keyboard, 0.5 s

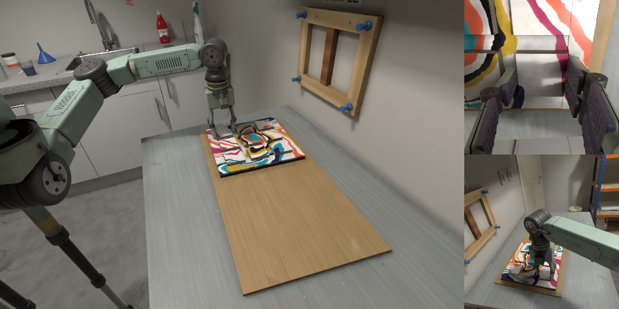R -64 415 703, 0 100 0, -97 0 -24, 53. Base. Camera 459, -5 60 80, 100 8 0

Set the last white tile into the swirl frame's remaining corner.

> f1 z15
